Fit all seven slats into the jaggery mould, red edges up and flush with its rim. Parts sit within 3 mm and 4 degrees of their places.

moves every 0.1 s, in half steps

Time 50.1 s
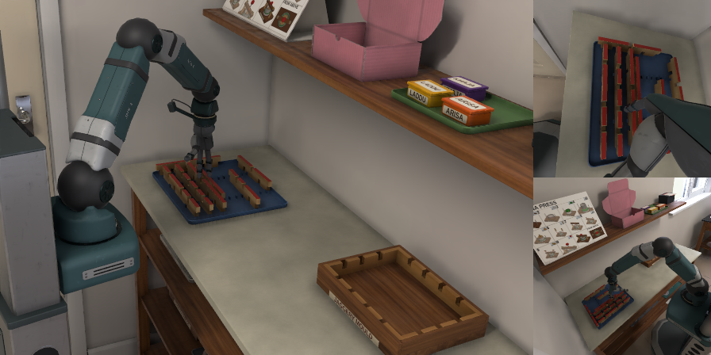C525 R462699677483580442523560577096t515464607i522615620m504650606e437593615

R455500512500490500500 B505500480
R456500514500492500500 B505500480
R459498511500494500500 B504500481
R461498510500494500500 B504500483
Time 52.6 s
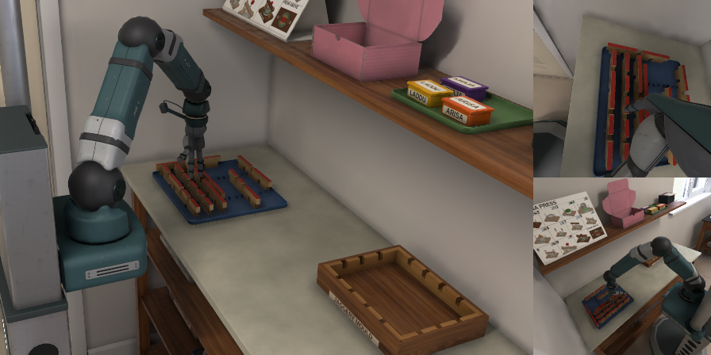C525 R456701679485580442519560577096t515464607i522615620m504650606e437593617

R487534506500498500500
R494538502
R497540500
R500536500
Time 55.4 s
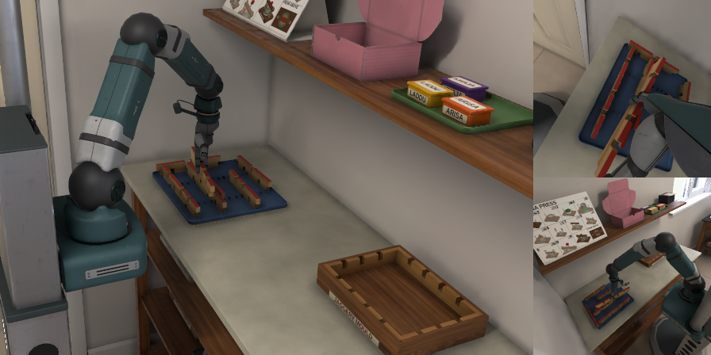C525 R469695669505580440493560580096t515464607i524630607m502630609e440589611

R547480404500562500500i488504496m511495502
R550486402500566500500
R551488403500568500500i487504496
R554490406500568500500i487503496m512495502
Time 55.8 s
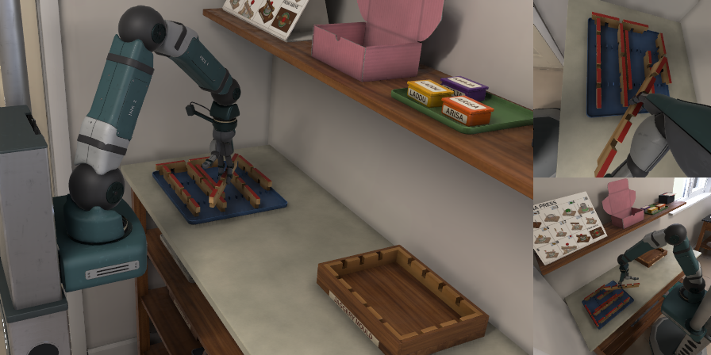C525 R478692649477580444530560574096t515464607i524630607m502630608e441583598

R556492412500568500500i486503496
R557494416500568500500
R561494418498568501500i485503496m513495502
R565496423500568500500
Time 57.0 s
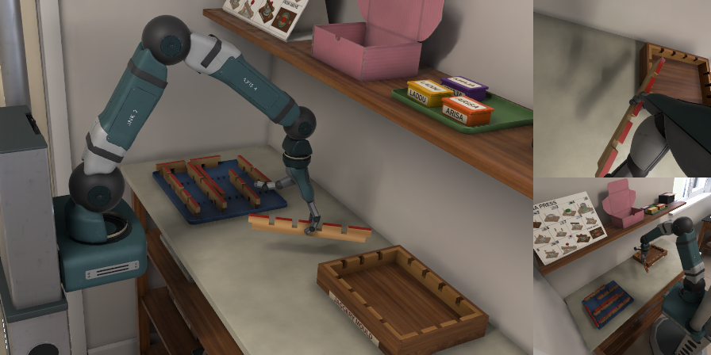C525 R519691607441580513578561482096t515464607i523629607m502630608e456583579

R606508427500568500500i481502495
R610510426500568497500
R612512425500568497500i480502495m518495502
R614514420499566498500m518495501
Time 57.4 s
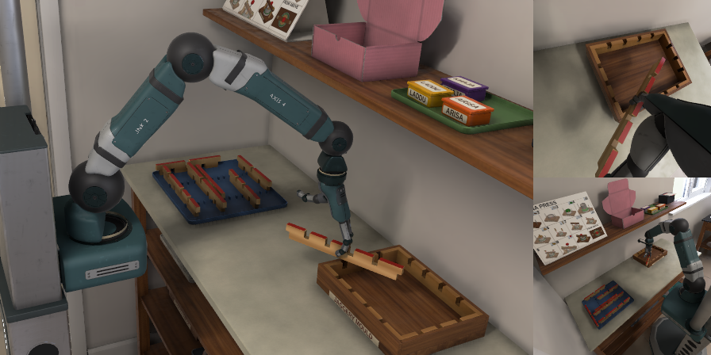C525 R544693591456580542557561444096t515464607i523630607m502630608e469590574

R615514419500566500500i479502494
R606516424500560497500i479502495m519494502
R591514434500550497500i478501495m519494502
R567514453500536497500
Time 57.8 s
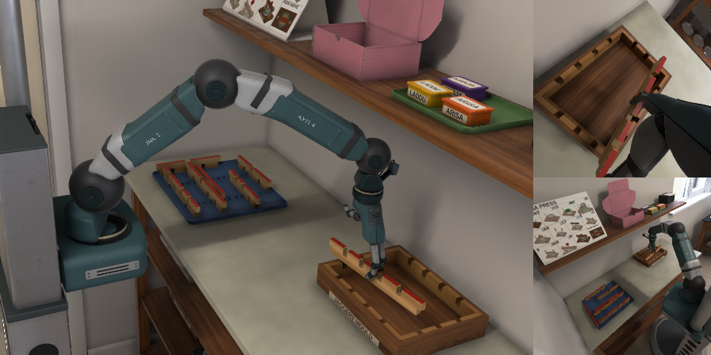C525 R565695577476580555531560427096t515464607i523631607m502631608e482601568

R545512469499524498500m520493502
R522506486500512500500i477500495
Rm521493502
Ri476500495m521492502
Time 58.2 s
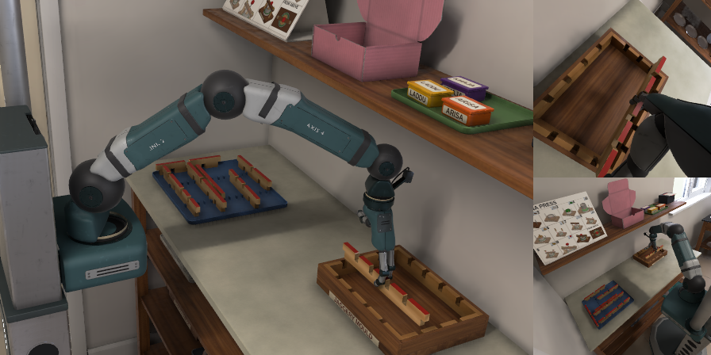C525 R570697575480580557525560424096t515464607i523630607m502631608e486606566

R500500500500500497500
Ri475499495
Rm522492502
hold
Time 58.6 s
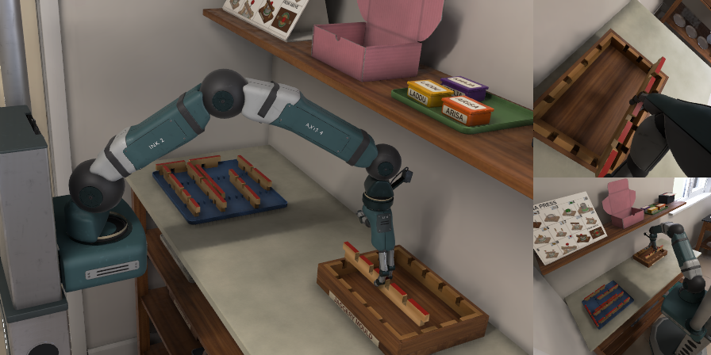C525 R570697575481580557526560424096t515464607i523630607m502630608e486606566

Ri474499495
Rm523492502
R500504503
R500508506500502500500m523493501
R499510508500504500500i474500494m524493501
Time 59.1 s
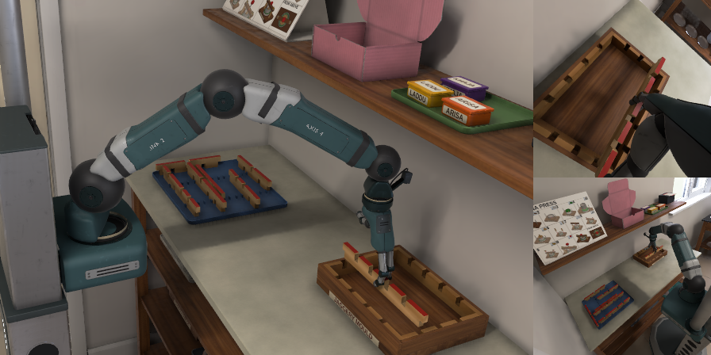C525 R570698575481580557525560424096t515464607i523629608m502630608e486606567

R501508507500504500500
R501510504
R500510503
R500512500
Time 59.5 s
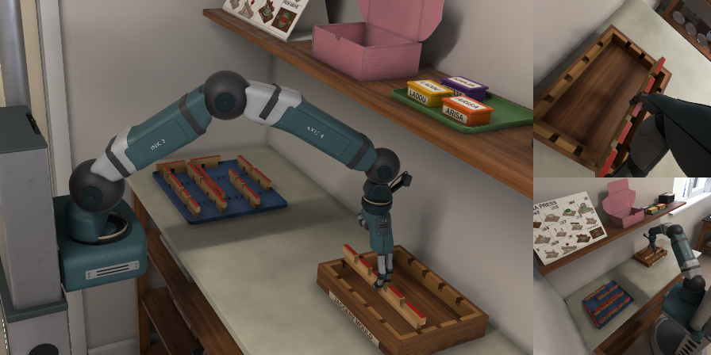C525 R570700576482580557524560424096t515464607i523629608m502630608e487607567

R499512498
R499512498
R500512500i474500493
R500512500m524493500
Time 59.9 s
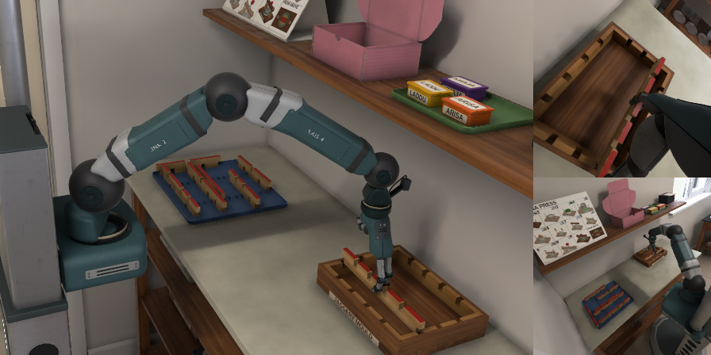C525 R570703576482580557524560424096t515464607i523629607m502630608e487607567

R500512500
R500512500
R500510500
R500510500i474500494m524493501
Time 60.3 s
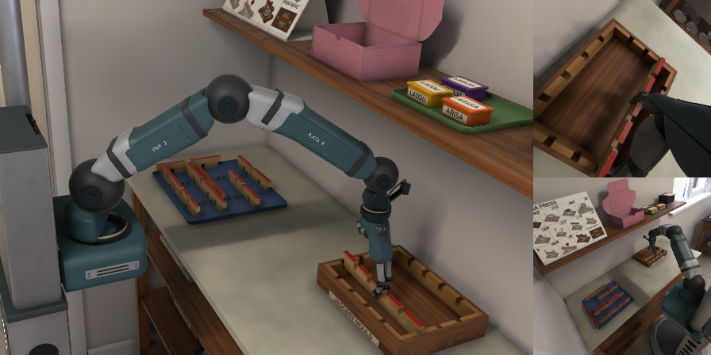C525 R570705576482580557524560424096t515464607i523630607m502630607e488609567

R500512500
R500512500
R500512500i474500495m524493502
R500512500
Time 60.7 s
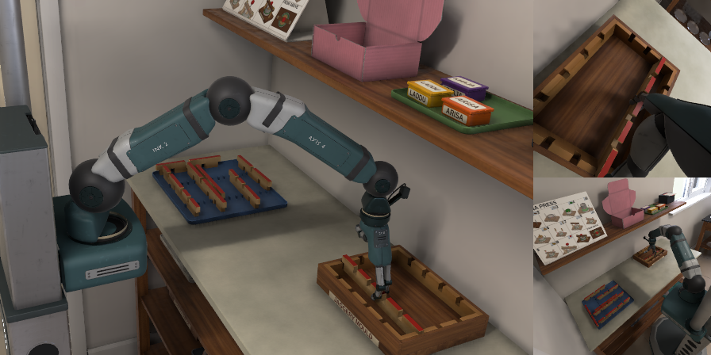C525 R570708576482580557524560424096t515464607i523630607m502631608e489609567

R500512500m524493502
R500512500
R500510500
R500508500
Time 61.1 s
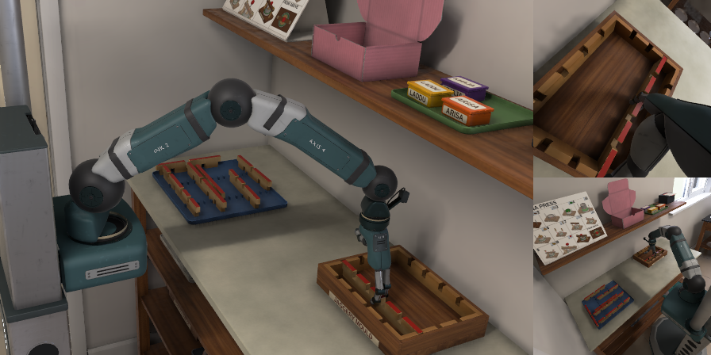C525 R570710576482580557524560424096t515464607i523630607m502631608e490611567

R500504500
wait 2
Ri493497503m506507497
Ri500495505m502507497
Ri500495505m503505499
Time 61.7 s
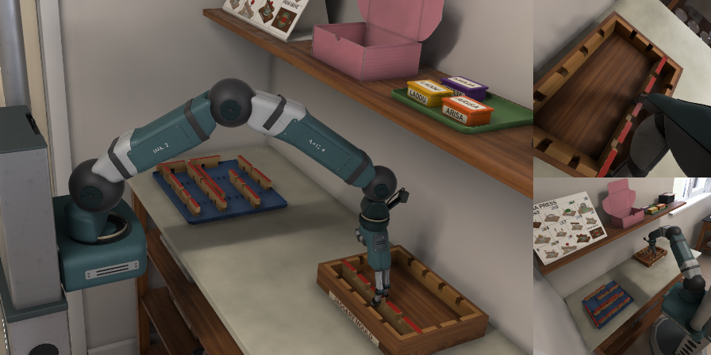C525 R570710576482580557524560424096t515464607i524629610m501635607e490611567

Rm505503501
Ri499497503m507499504
Ri499497503m508498505
Ri499497503m509499504
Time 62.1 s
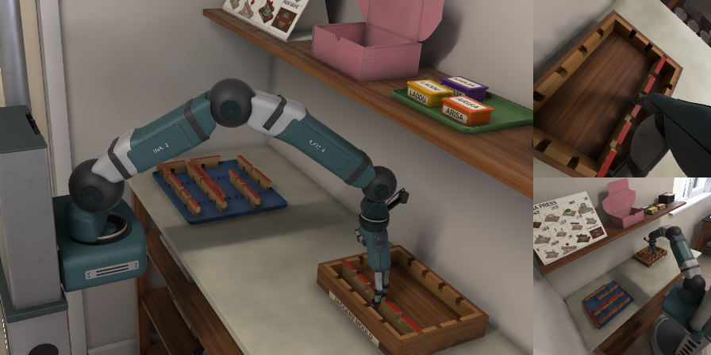C525 R570710576482580558524560424096t515464607i526625613m503637610e490611567

Ri499497503m509501502
Ri499496503m509505498
Rm508510493
Ri499496503m507513488
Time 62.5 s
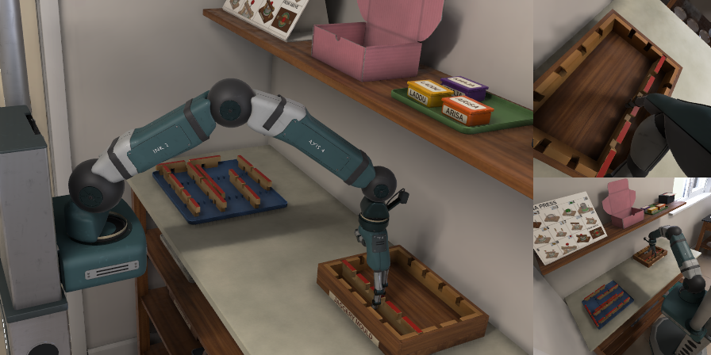C525 R569710576482580558523560424096t515464607i527622616m505642609e490611567

Ri499497502m505513487
Ri499496502m503512486
R504500502500500500500i499496502m501509489
R510500502500514500500i500497502m498504497
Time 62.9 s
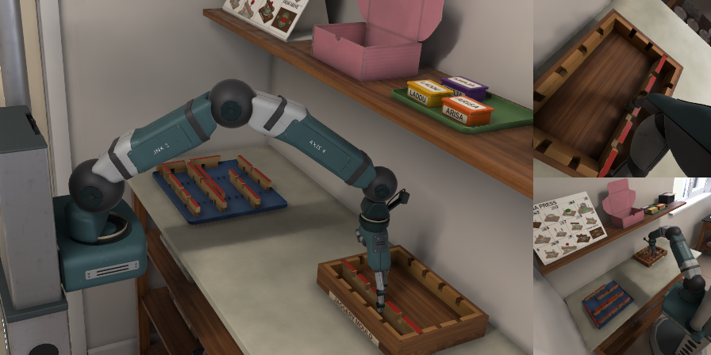C525 R570710576482580558523560424096t515464607i526618618m506657593e490611567

R517500504500528500500m496496507
R520500501500536500500m495493510
R520500501500538500500m499493510
R521496500500540500500m501495507
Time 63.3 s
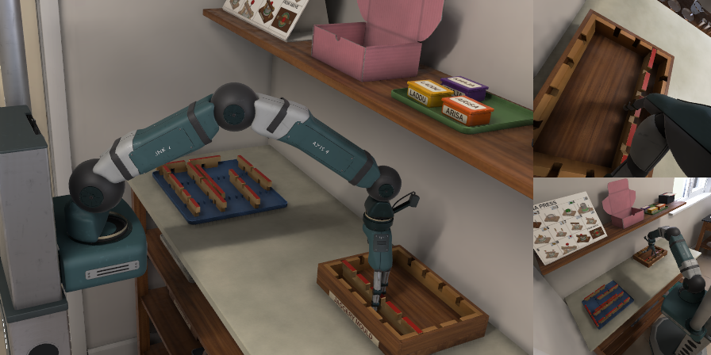C525 R575710577498580560502560420096t515464607i526616620m503652601e491613568

R521494500500540500500m502497505
R521486497500538500500m502496505
R517478498500534500500m501499502
R505468512499516498500
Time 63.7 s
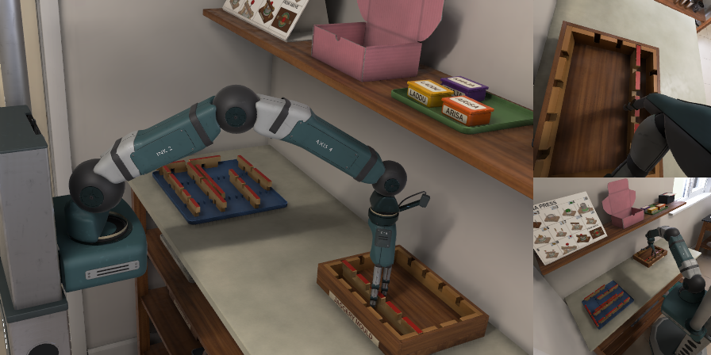C525 R579707577513580559482560422096t515464607i526616620m504649607e492614568

R485462531500492500500m500501499
R462458557500470500500
R443462581500454500500
R429470601500440500500
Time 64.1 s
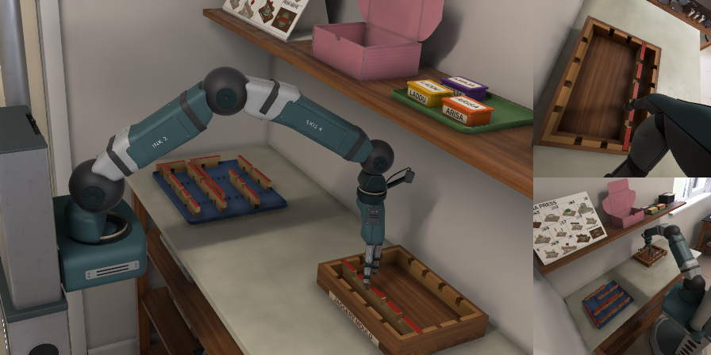C525 R570699590500580560500560420096t515464607i526616620m504649606e486606572

R419480612500432500500
R414488614500428500500
R411494611500426500500
R414496606500426500500
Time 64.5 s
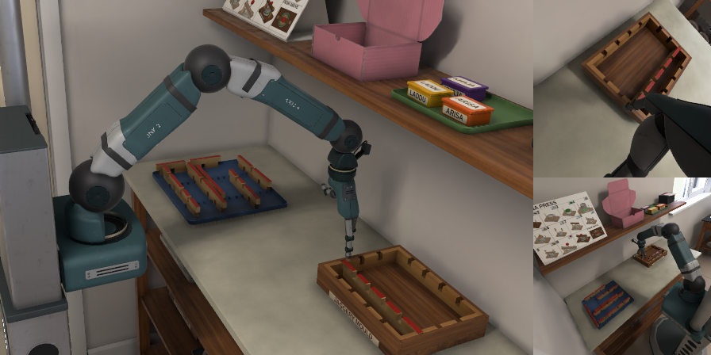C525 R553697610474580554535560428096t515464607i526616620m504649606e477598581

R417496603500426500500
R422496599498426501500
R425498597498424501500
R429500593500426500500
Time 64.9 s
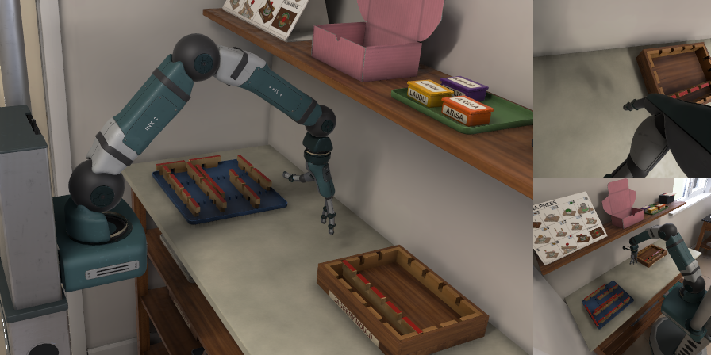C525 R536696630450580533567560456096t515464607i526616620m504649606e470594590

R434500589500426500500
R438502585500426500500
R444504585500426500500
R450508586500426500500
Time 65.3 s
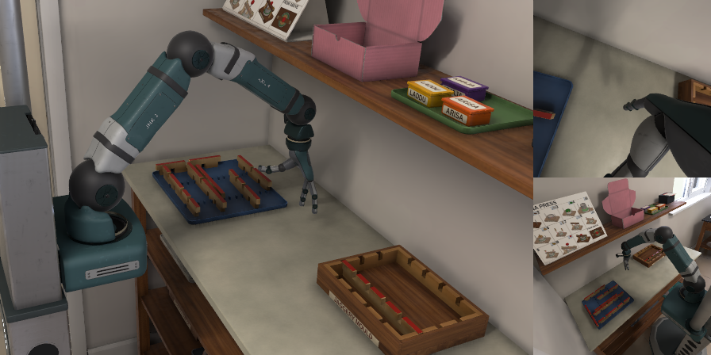C525 R522697646440580503580560496096t515464607i526616620m504649606e466595598

R454508585500428500500
R460510585500428500500
R464510587500426500500
R471512589500426500500
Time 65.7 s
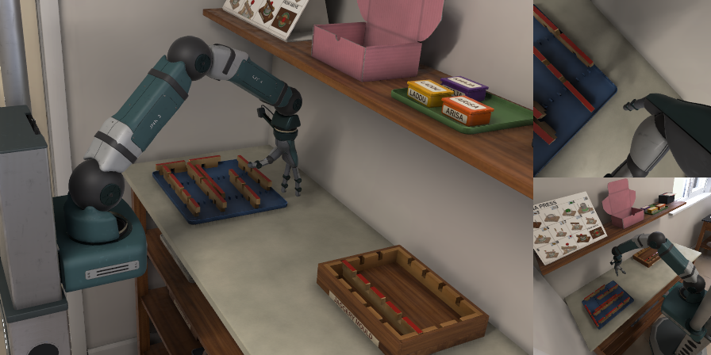C525 R513699665449580469568560542096t515464607i526616620m504649606e465600609

R473512592500428500500
R477512593500428500500
R482512592500430500500
R488510587500436500500
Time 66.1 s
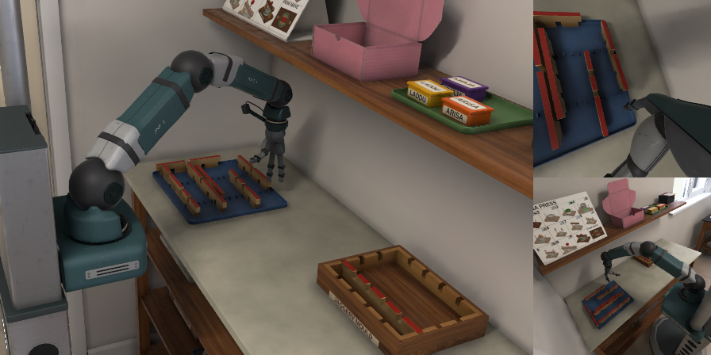C525 R510701683470580447539561569096t515464607i526616620m504649606e465611621

R490508577502446499500
R493506556502462499500
R496502535500476500500
R499500517500488500500
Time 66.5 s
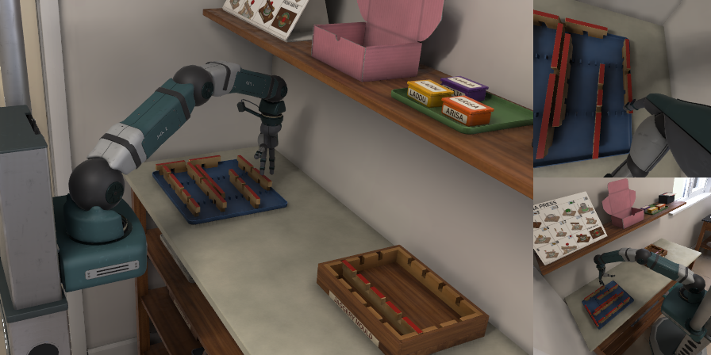C525 R509702693484580442522560577096t515464607i526616620m504649606e465622630

R500500506
hold
hold
hold
R500510500
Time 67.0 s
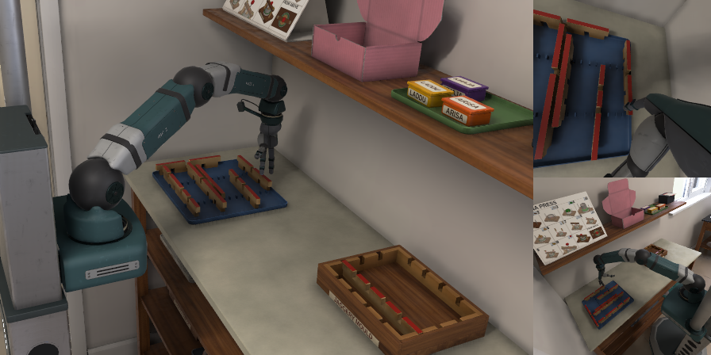C525 R509702694485580442520560577096t515464607i526616620m504649606e465623630

R500522500
R500534500
R500538500
R500534500
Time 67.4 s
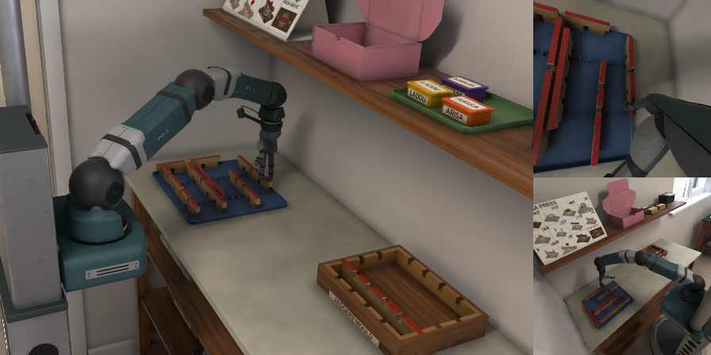C525 R509707694485580442520560577096t515464607i526616620m504649606e465626631

R502528499
R502516499
hold
hold
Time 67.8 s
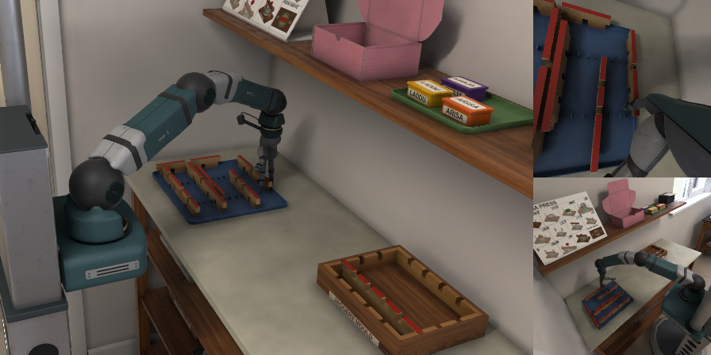C525 R509712694485580442520560577096t515464607i526616620m504650606e466627631

R507500499500484500500t500503504i496505496m500489507
R516500497500468500500t500499499i495513488m500484502
R520500496500460500500t500499499i496513489m500482502
R522500495500460500500i498510490m501489496
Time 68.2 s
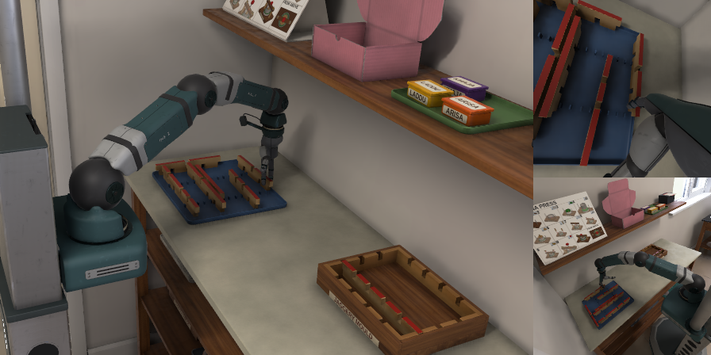C525 R512712693495580440506560580096t515464607i523624613m502636608e466629632

R521500497500462500500i498507492m502493497
R521500500500462500500i497506493m503491499
R521500503500460500500i497505494m504491501
R521500503500464500500i496505495m505492503
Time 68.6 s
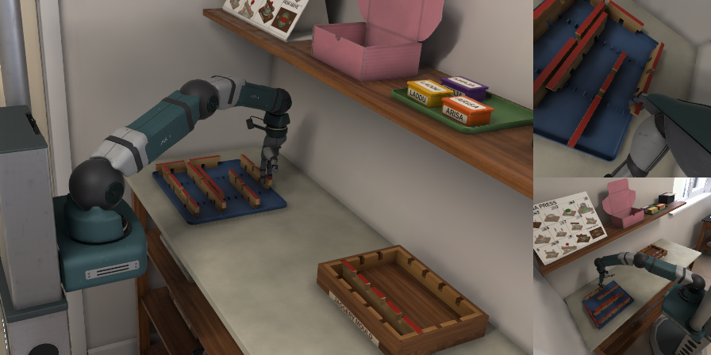C525 R517712693512580441484560578096t515464606i524628607m501630604e468632632

R514498501500476500500m505494504
R506498500i495504497m506494505
R500494500i494504497
R500494500m507496504
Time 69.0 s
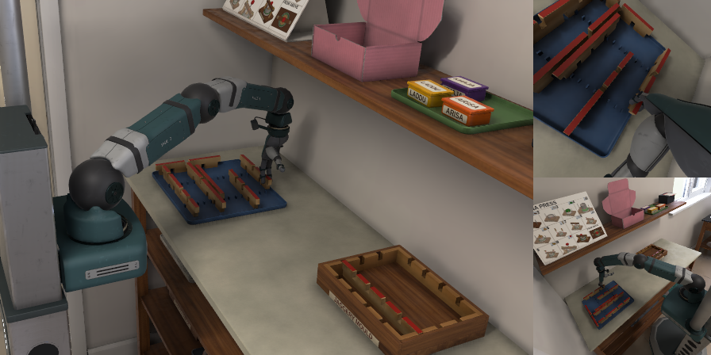C525 R519712694518580443476560576096t515464606i524630606m501628606e468634633

R503494492i493504497m507497504
R507496483i492504497m508498504
R512496471
R517498462i491503498m509497504
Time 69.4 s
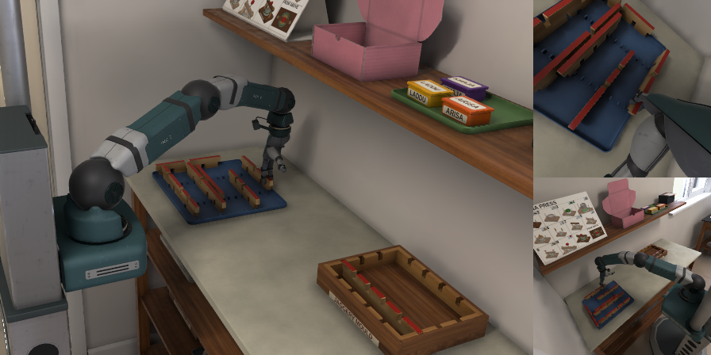C525 R520711691518580443476560576096t515464606i524631606m502629608e469631631

R522500455m509497503
R522500452i490502498
R522500452i489502497m510497502
R522498452
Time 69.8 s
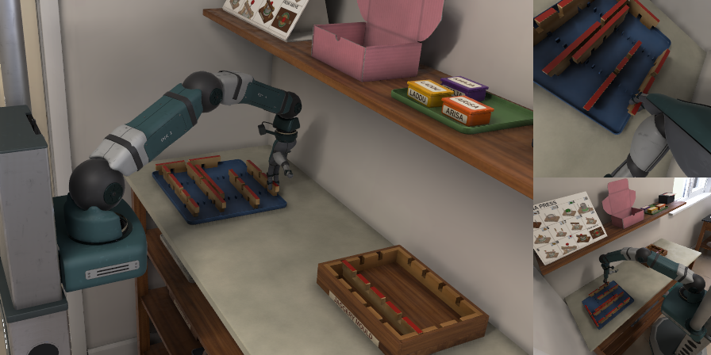C525 R525711681518580443476560576096t515464606i524630607m502630609e471624626

R520498453i488502497m511497501
R520500456i488502497
R515498466i487502497
R512500477i487501497m512498501
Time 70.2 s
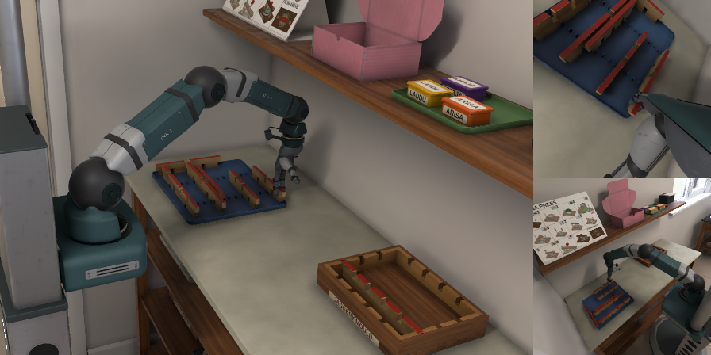C525 R529711672518580443476560576096t515464606i524630607m502629609e472620622

R505504488m512498500
R502508496i486501497
Rm513498500
Ri485501497
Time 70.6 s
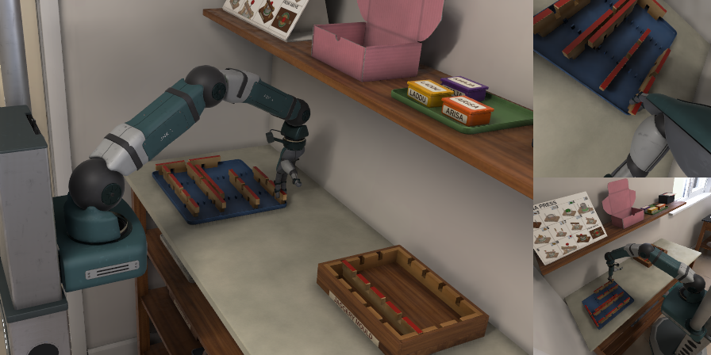C525 R529712671518580443476560576096t515464606i524631607m502630608e473620621

Ri485500497m514498500
Ri484500498
Ri494497503m504505498
Ri500495506m501510496
Rm503504501
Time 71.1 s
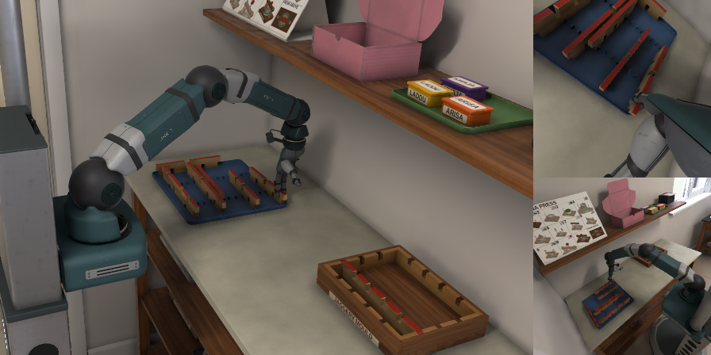C525 R529712671518580443476560576096t515464606i524631607m501632607e473620621

Rm505501503
Ri499497502m507497506
Ri499498502m507496506
Ri499497502m506498504
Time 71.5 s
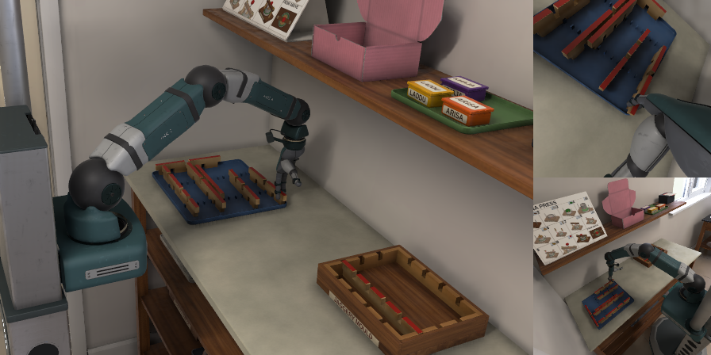C525 R529712671518580443476560576096t515464606i526625613m504636610e473620621

Ri498497503m504503501
Ri498497502m503508495
Ri498497503m501514489
R500502500i499496503m499514489
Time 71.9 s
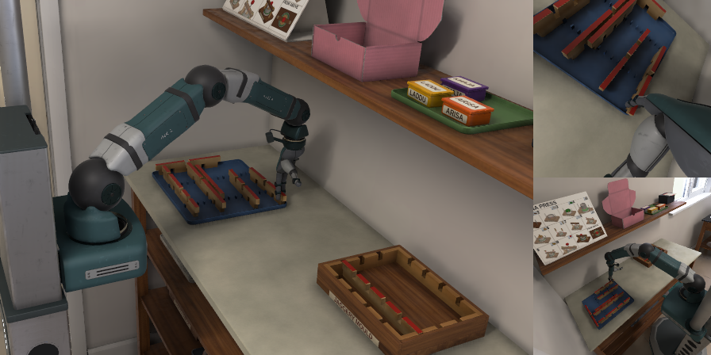C525 R529712671518580443476560576096t515464606i526622615m505642608e473620621

Rm497513487
Ri500497502m496511488
R499500498500502500500m497504496
R493498498500516500500m501496507
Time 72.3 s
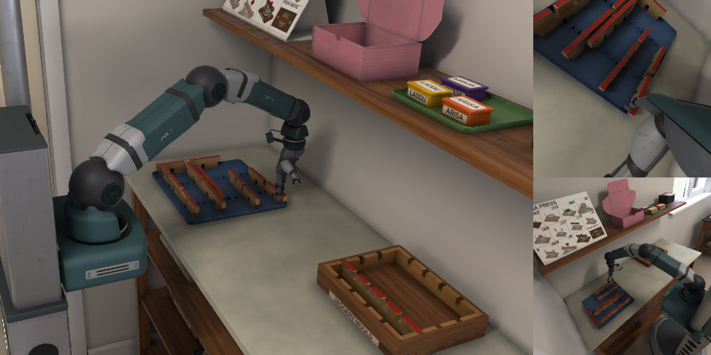C525 R529712671518580443476560576096t515464606i526619618m502657593e473620621

R485498497500530500500m502496507
R479500497500538500500m502496507
R477500498500540500500m501497506
R479498500500540500500m501497505
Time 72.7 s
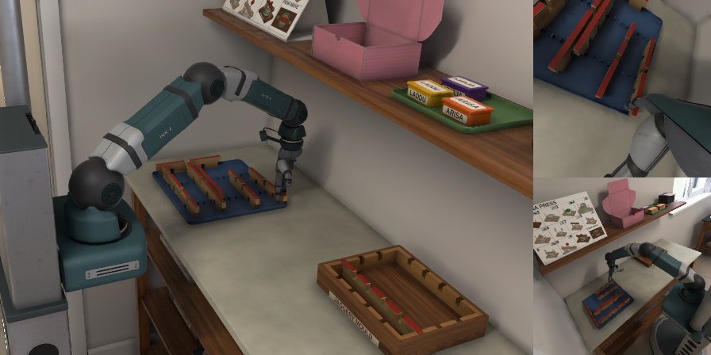C525 R525712670504580440495560580096t515464606i526618618m504652603e472617620

R480492501500538500500
R479486503498538501500
R477478504500536500500
R471464512500524500500
